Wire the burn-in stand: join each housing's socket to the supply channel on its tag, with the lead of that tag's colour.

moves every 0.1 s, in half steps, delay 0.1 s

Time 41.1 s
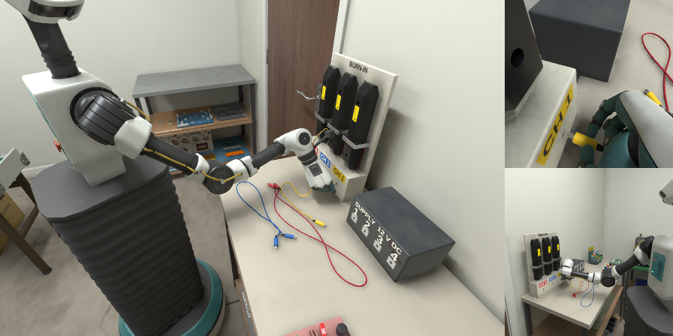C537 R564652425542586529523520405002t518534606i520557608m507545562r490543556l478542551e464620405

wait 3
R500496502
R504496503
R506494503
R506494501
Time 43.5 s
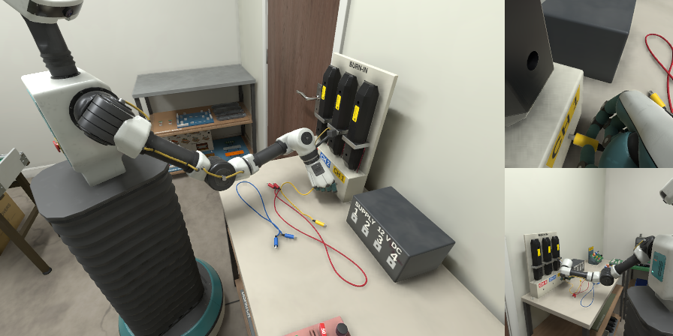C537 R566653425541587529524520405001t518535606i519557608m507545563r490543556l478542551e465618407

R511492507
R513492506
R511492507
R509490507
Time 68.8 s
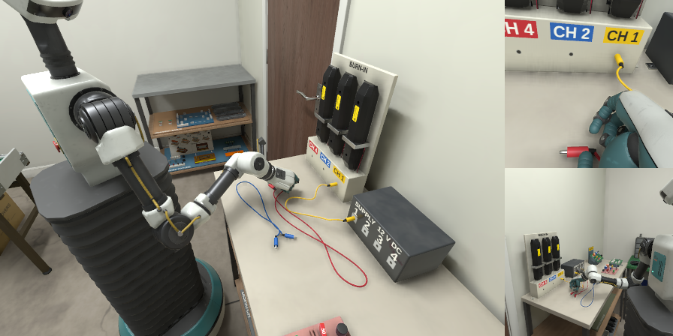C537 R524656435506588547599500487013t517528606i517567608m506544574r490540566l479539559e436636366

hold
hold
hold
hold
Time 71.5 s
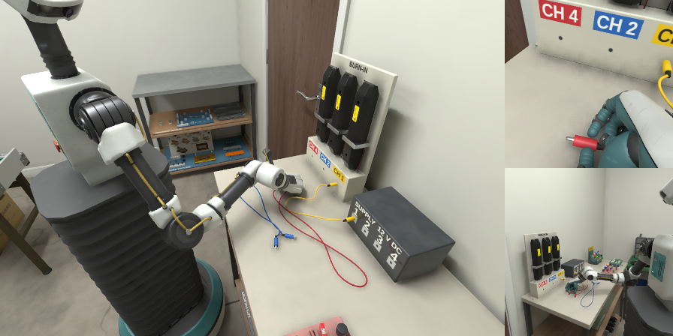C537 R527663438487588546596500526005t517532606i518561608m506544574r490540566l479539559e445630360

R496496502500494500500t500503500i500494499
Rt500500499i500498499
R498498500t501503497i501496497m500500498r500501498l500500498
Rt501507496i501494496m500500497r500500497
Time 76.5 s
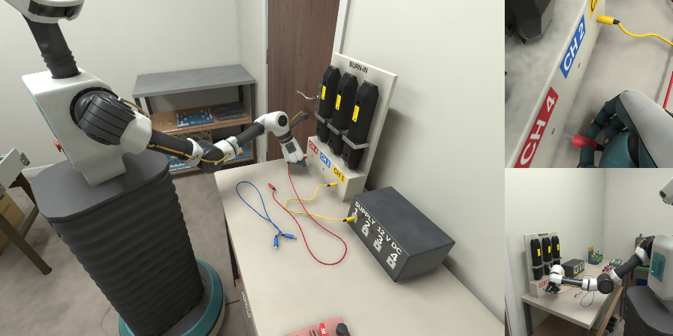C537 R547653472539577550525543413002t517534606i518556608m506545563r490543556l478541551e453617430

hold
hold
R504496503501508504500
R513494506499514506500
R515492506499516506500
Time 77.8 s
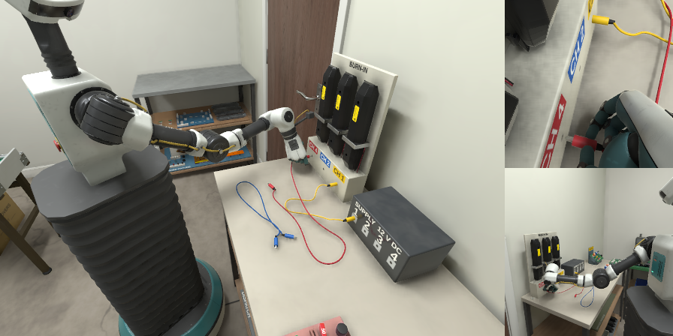C537 R551653473540580545513543411002t517534607i519556608m506545563r490543556l478541551e458609434

R502496500
R504496501
R506494501
R506492501
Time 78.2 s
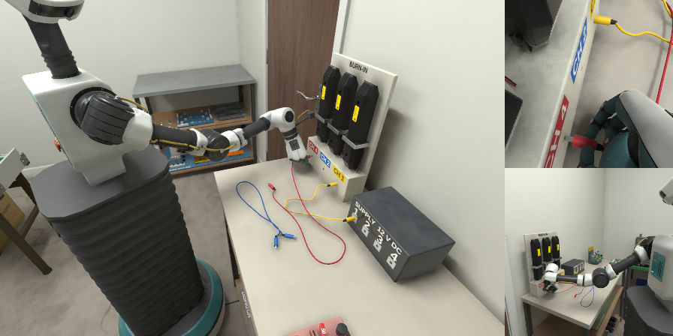C537 R552653473540580545513543411002t517534607i519556608m506545563r490543556l478541551e459608434

R504492499
hold
R502494502
hold
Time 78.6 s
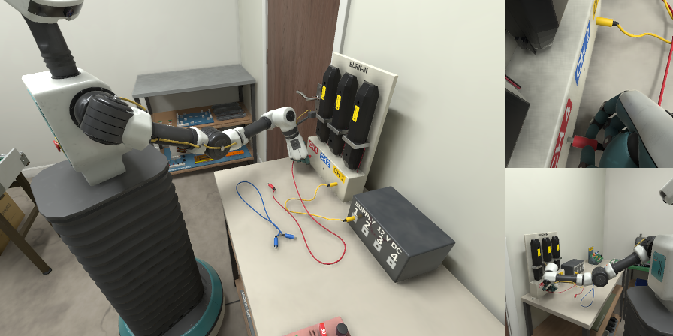C537 R552652473540580545513543411002t517534606i519556608m506545563r490543556l478541551e460607435

hold
R500496500
hold
hold
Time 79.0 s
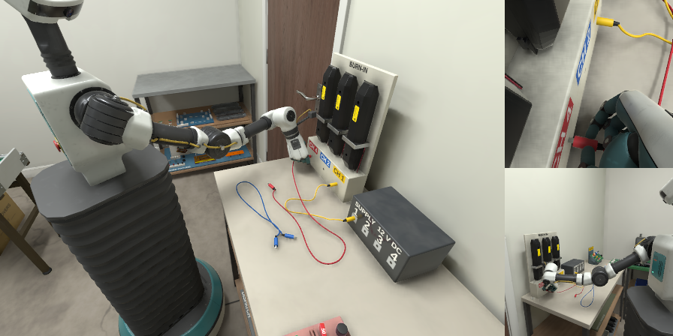C537 R553652473540580545513543411002t516534606i519556608m506545563r490543556l478541551e460606435

hold
hold
hold
hold
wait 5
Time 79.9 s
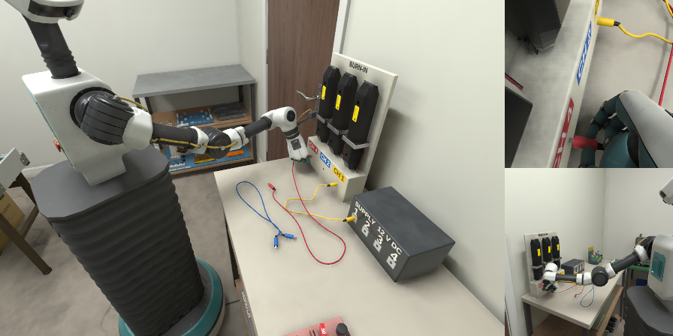C537 R553652473540580545513543411002t516534606i519556609m506545563r490543556l478541551e460606435

hold
Rt503512494i502488493m500500501r500500501
R498496502501502494500t503518489i503482488l500500501
R499498504503504492500t504520488i505480486
R502498504
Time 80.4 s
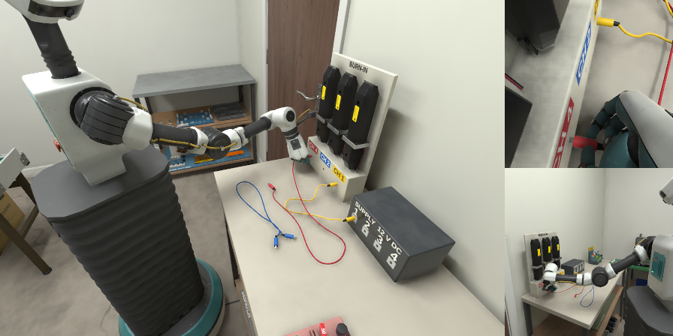C537 R553652473542579545513543411002t517534606i518556609m506545563r490543556l478541551e460607435

R506494503m500500499r499500499l500500499
R510492503t503521488
R512492502
R513492504
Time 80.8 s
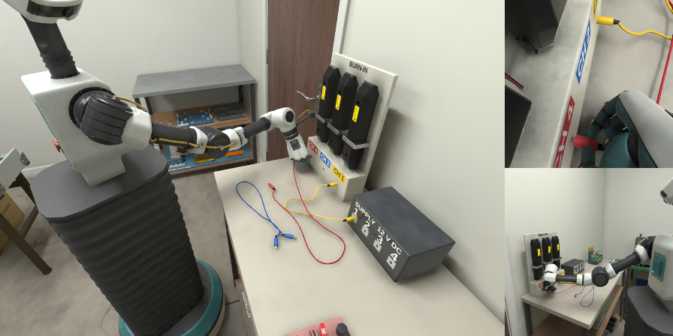C537 R554652474543578545513544411001t516535606i518556609m506545563r490543556l478541551e460606435

R515492504
R517492506
R517492506
hold
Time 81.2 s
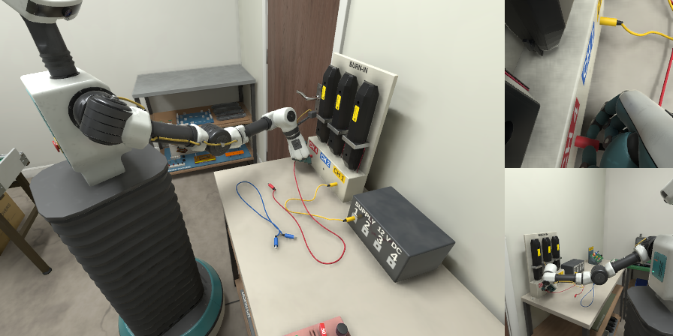C537 R555652474543578545513544411001t515535606i518557609m506545563r489543556l478541551e461604436

hold
R502494502
R494494501t506519489i505480486
R492496499t505518490i504481487
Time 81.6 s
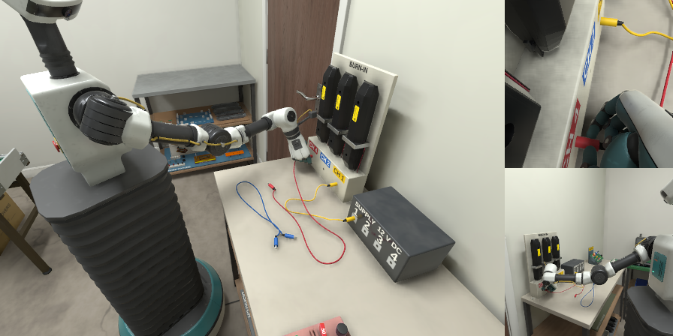C537 R555652474543578545513544411001t514535606i518557609m506545563r489543556l478541551e461604436

R492496499
R492496499t504517490i504482488
Rt504517490
hold
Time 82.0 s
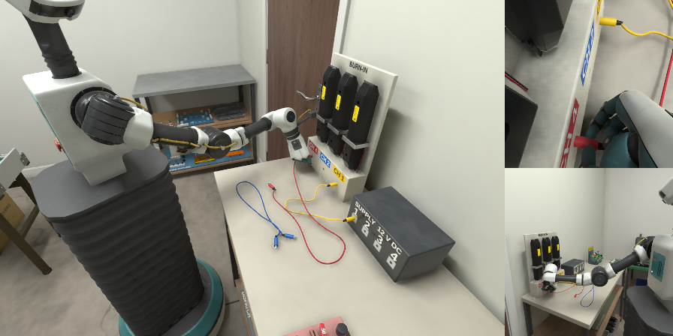C537 R555652474543578545513544411001t516535607i519556609m506545563r489543556l478541551e460606435

hold
Rt503515492i503485490m500500501r500500501l500500501
Rt502507496i501494494m500499505r500499504l501498502
Rt501497500i499506498m500498508r501498508l501498505
Rt501493500i499510499m500499506r500499506l501498507
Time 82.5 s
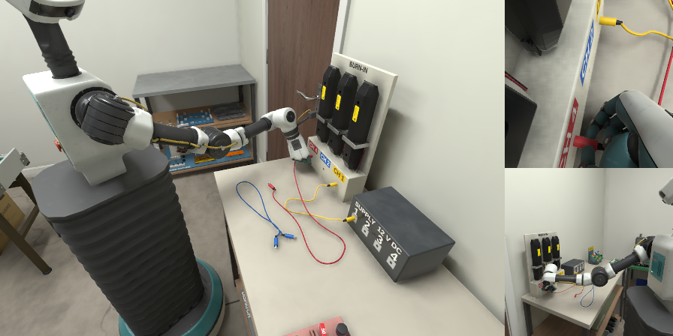C537 R554652474543578545513544411001t516534607i518556609m506544564r490542557l478541552e460606435

Rt501492501i499510500m500500504
Rt500495500i499506500m500500502r500500502
Rt500499500i500501500m500501504r500500502l501500502
hold
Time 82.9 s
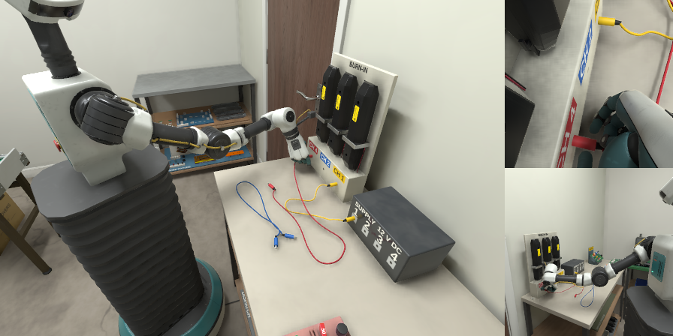C537 R554652474543578545513544411013t517527607i517567608m506543571r490541564l478539558e460606435

Rr500499501
Rr500499501
hold
hold
R488480498502494500500
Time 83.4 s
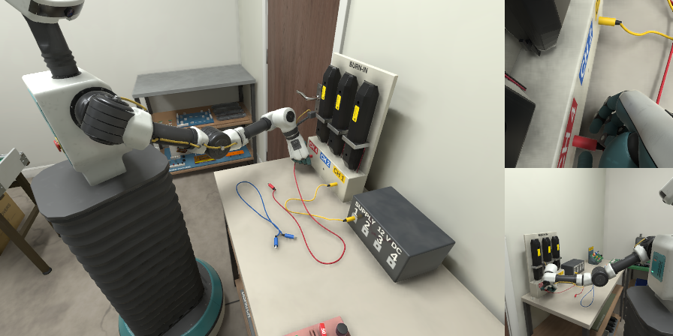C537 R554652474543578545513544411013t517527607i518567608m506544574r490540566l479539560e460606435

R477464493502486502500
R468458486504476503500
R465460480504468503500
R462468475504462499500
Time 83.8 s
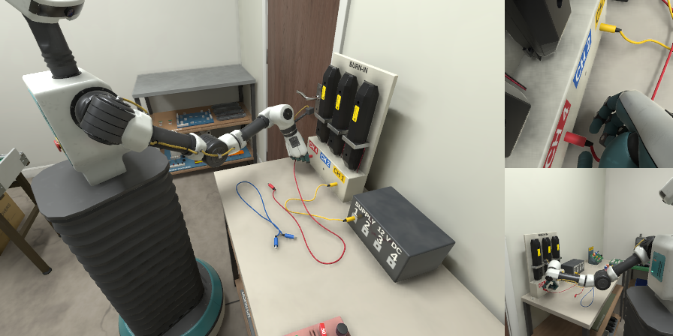C537 R550646472536577552523546414013t517527607i518567608m506544574r490540566l479539560e457612431

R462474471503460496500
R463484466503458494500
R467488466501460492500
R469494466501460490500
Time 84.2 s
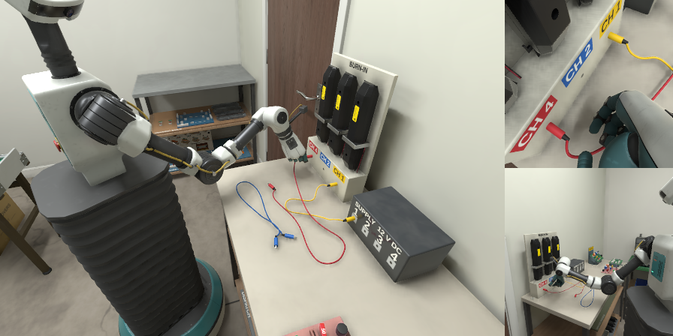C537 R542642466522575562547547425013t517527607i518567608m506544574r490540566l479539560e453623421

R469498466498460488500
R472502467498462488500
R474504469496462488500
R476504469496462486500
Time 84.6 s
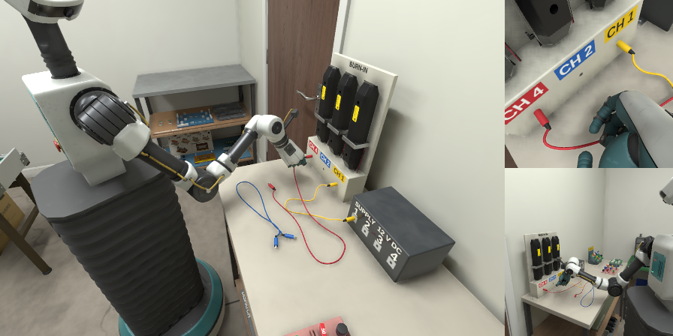C537 R536643459511575565569542441013t517527607i518567608m506544574r490540566l479539560e450631408

R476504471496462486500
R474506471496462486500
R476506473496462486500
R476508473496462486500
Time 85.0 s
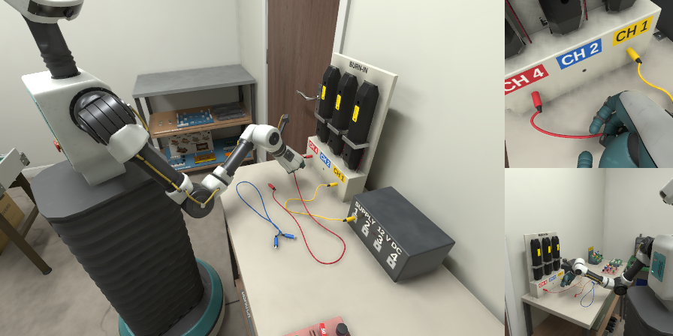C537 R531645453500576565586533461013t517527607i518567608m506544574r490540566l479539560e447634393

R479506475496462484500
R479506476494464485500
R479508476494462487500
R479508476494462487500
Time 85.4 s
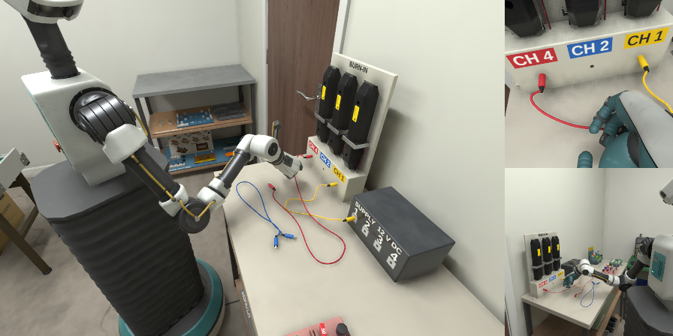C537 R527647448492579561596522485013t517527607i518567608m506544574r490540566l479539560e446634378

R481508476496462486500
R481508476496462486500
R479508476496462486500
R479508478496462488500
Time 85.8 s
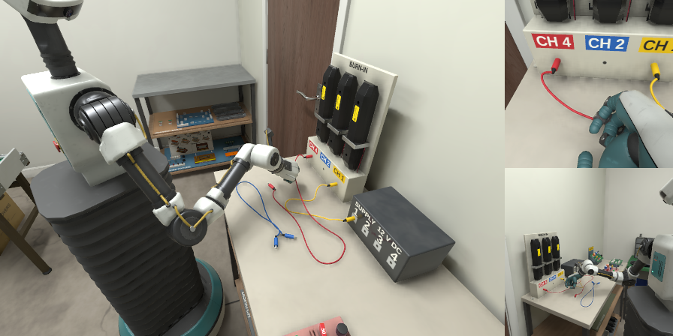C537 R523649443484582555599512511013t517527607i518567608m506544574r490540566l479539560e447630363

R481510478496462488500
R481510480496462488500
R481510480496462488500
R482508482497464490500
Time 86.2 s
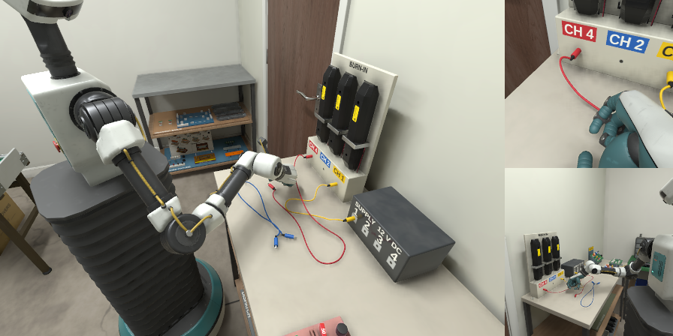C537 R519652438477585547593505537013t517527607i518567608m506544574r490540566l479539560e449623351

R484506482497470492500
R488504485499476494500
R491502491499480496500
R494502497
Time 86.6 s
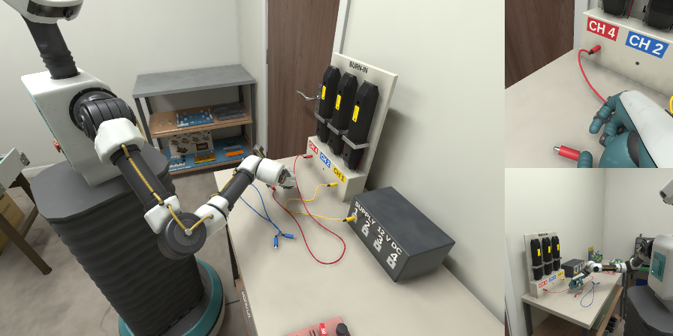C537 R516654434473587541584500555013t517527607i518567608m506544574r490540566l479539560e452615343

R496500501500496498500
hold
R500496502
R498498502
R493510511
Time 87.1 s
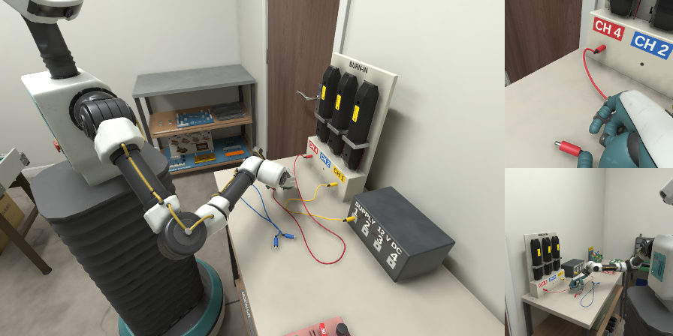C537 R515654433472588539582500558013t517527607i518567608m506544574r490540566l479539560e452614342

R488526520
R487534522500498500500
R488534518
R492528513
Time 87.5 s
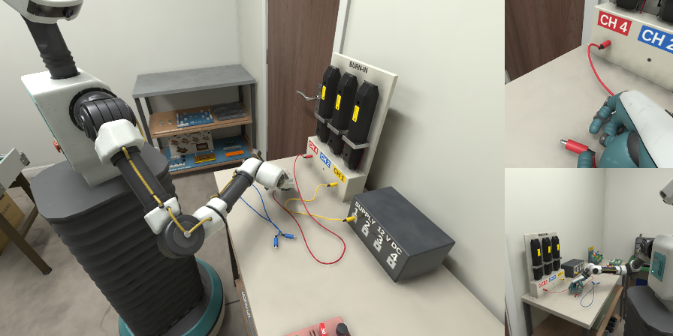C537 R514659436472588539581500558013t517527607i518567608m506544574r490540566l479539560e449620347

R493520507498500500500
R495510505
R498502502
hold
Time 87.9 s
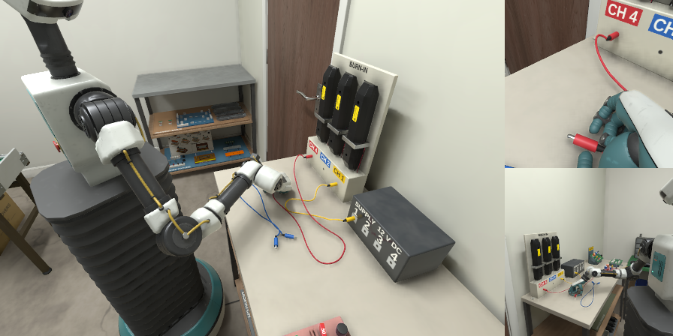C537 R512664438472588539581500559013t517527607i518567608m506544574r490540566l479539560e446624350

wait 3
R500498502
hold
hold
Rt500500499
hold
Rt500505500i500495500
Rt500504500
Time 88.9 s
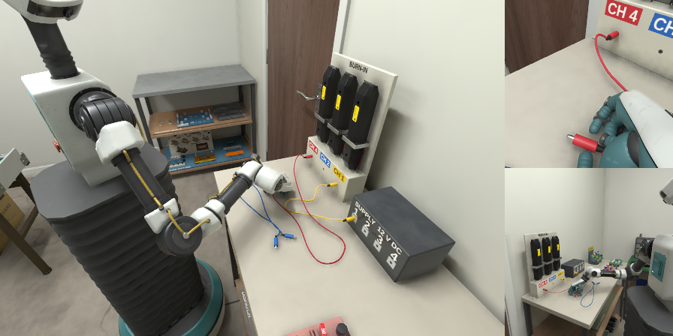C537 R513664438472588539581500559013t517528606i518566608m506544574r490540566l479539560e446625351

R498496502t500504500i500495500
Ri501495500
Rt500502500i501495500
Rt500502500i501495500
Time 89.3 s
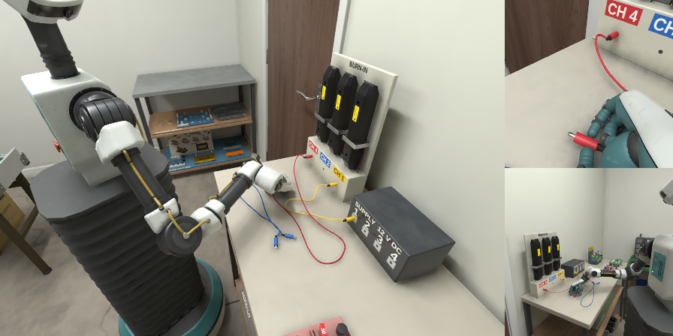C537 R513664438472588539581500559005t517532606i518560608m506544574r490540566l479539560e446625351

Rt500501500i500499500
Rt500501499i500498498m500500499l500501499
Rt501504497i501495496m500500497r500500497l500500498
Rt501506497i501493496l501500497
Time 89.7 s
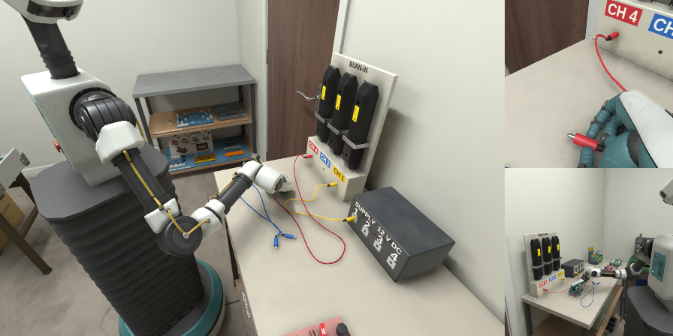C537 R513664438472588539581500559003t517533606i519558608m506544574r490540566l479539559e446625351

Rm500500497r500500497l501500497
Rt500506498i501493497m500500497r500500497
Rm500500497r500500497l500500497
Rt501507497i502492497m500500497r500500497
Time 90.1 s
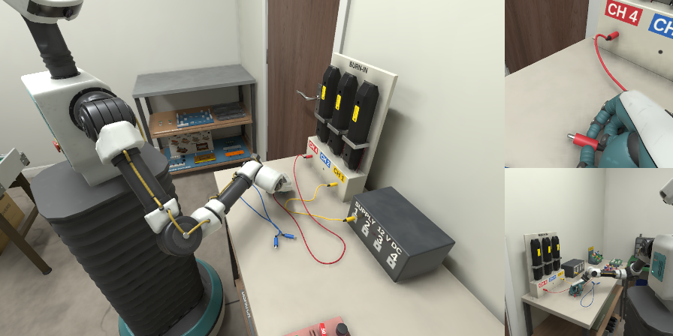C537 R513664438472588539581500559002t517534606i519557607m506544569r490540562l479539556e446625351

Rm500500497r500501497l500500498
Rm500500497r500501497l500501498
hold
Rm500500497r500501498
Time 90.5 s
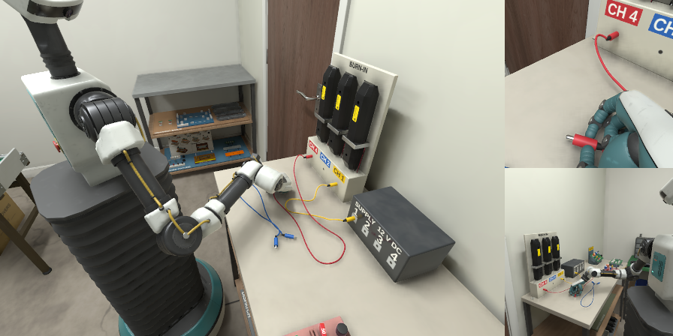C537 R513664438472588539581500559001t518534606i520557608m506544565r490541558l479540552e446625351

Rl500501499
hold
Rm500501499r499501499l500501499
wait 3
R500474500500504500500
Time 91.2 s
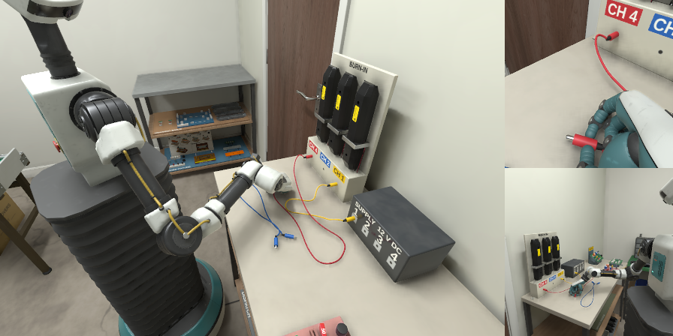C537 R513664438472588539581500559002t518534606i520557608m506545563r490542556l478541551e446625351

R502452498500512500500
R517436490496522502500
R534438480494530503500
R553452469490534503500
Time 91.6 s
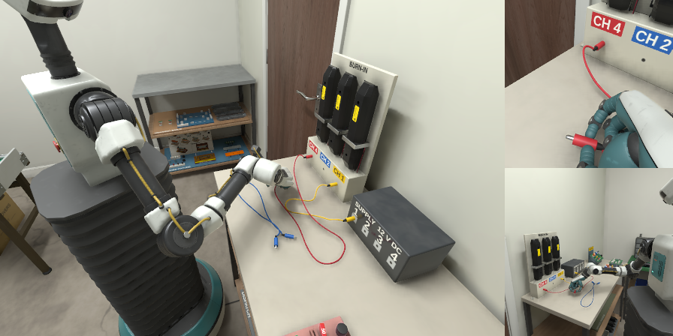C537 R515655436475588540587502550002t518534606i520557608m506545563r490542556l478541551e449621347

R562468462489536505500
R563476454487536506500
R556476450485536506500
R545472444482536504500
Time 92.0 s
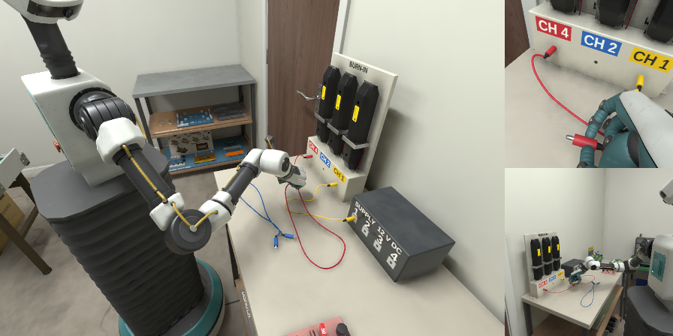C537 R528648427482591538596508526002t518534606i520557608m506545563r490542556l478541551e454615346

R535466441480534505500
R522462439480534505500
R516460437480534503500
R514462436478532503500
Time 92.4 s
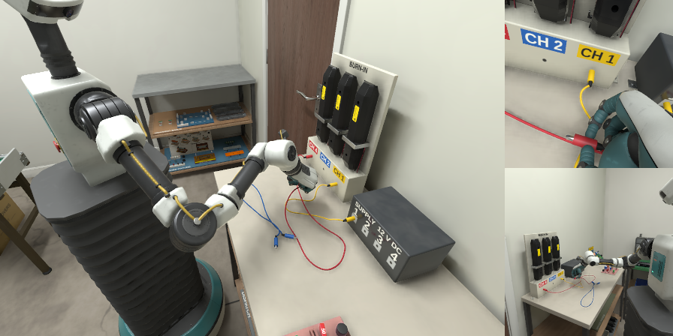C537 R535642415487594531599513500002t518534606i520557608m506545563r490542556l478541551e459608343

R516464433478532503500
R517470431478532501500
R519478431478532499500
R525484428478532499500
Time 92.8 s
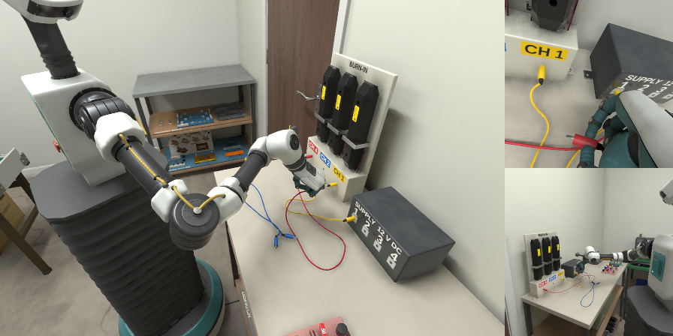C537 R539636400492598518596512476002t518534606i520557608m506545563r490542556l478541551e463597338

R527488426477532497500
R529492424479532495500
R531496424481534492500
R534500421484534488500
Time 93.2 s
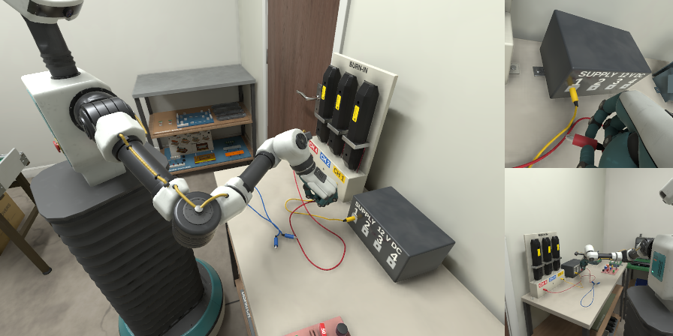C537 R545635384497600505588505453002t518534606i520557608m506545563r490542556l478541551e464596339

R536504421486534486500
R536506419490534483500t502507497i500492495r500501500
R536508421495532480500
R535508423501530478500
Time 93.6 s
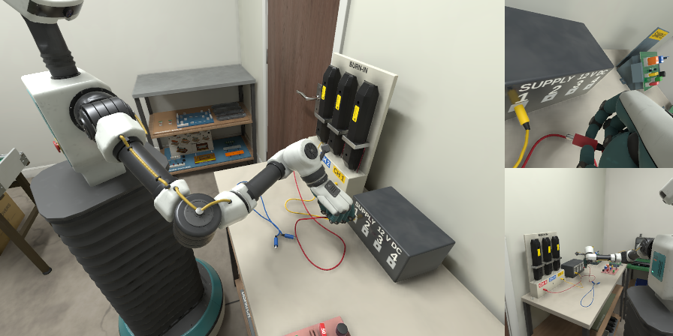C537 R554636367508600497574492433002t518534606i519557608m506545563r490542556l478541551e464599340

R533508427507530475500
R532510431511530474500
R532512437513528476500
R531516444517526478500
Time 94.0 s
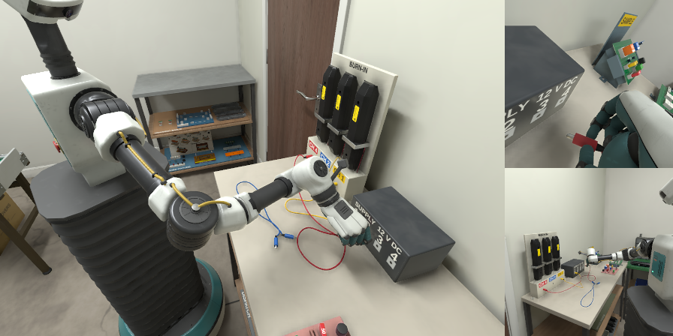C537 R562639352524597499556485419002t519534606i518557608m506545563r490543556l478541551e463593336

R530522450519524477500
R531526456521522477500
R530530464524522479500
R525532477522520481500
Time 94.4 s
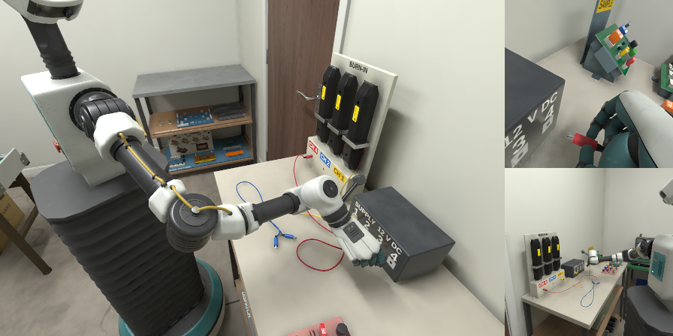C537 R569644342539592507540491409002t519534606i518557608m506545563r490543556l478541551e462595336

R519532490518518484500
R516534500513512488500
R513532504509508493500
R507518505
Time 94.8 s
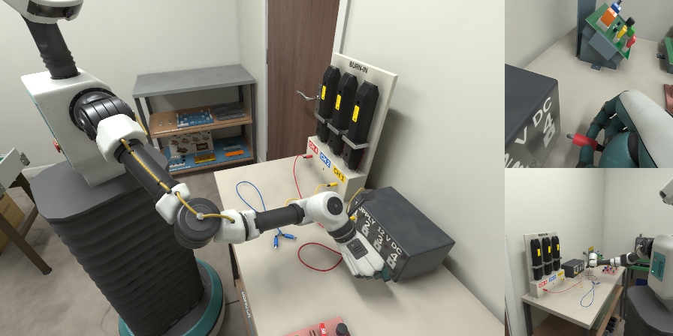C537 R574651340548586514529499404002t519534606i518557608m506545563r490543556l478541551e462604343

hold
hold
hold
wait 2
R496494501
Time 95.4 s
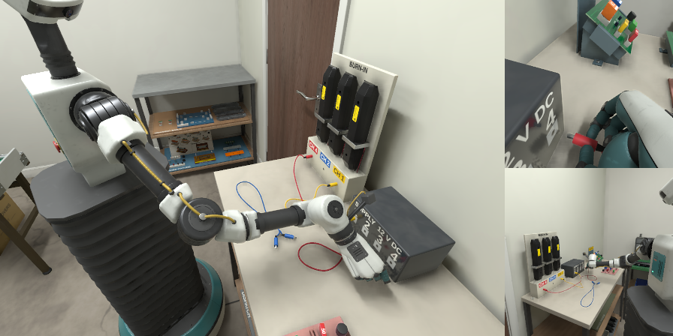C537 R575653340549586514528500404002t519534606i518557608m506545563r490543556l478541551e463607346

hold
hold
hold
R503494506498502502500
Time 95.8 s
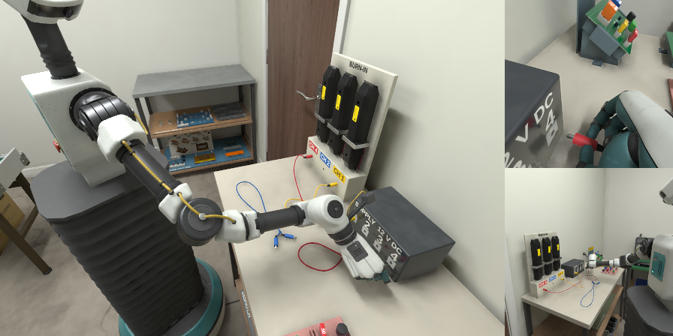C537 R575653340549586514528500404002t519534606i518557608m506545563r490543556l478541551e463606346

R509494509499504506500
R514494512499504508500
R511496511499504506500
hold
